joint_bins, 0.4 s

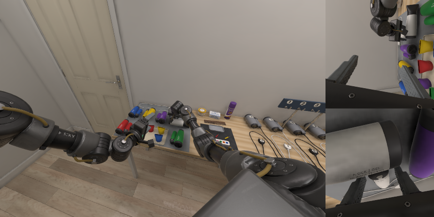R joints 39 23 2 65 -27 -73 60, 710 -498 31, 47 -25 -85, 66 74 14, 58. L joints 107 -11 -142 104 35 -50 -173, 530 -205 250, 55 -82 -16, 10 26 -96, 86. Torso joints 733. Camera 126 -45 643, 70 -41 -58, -50 -86 0

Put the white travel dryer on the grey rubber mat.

130 110 170 176 101 72 120 134 128 128 128 127 127 128 129 198 128
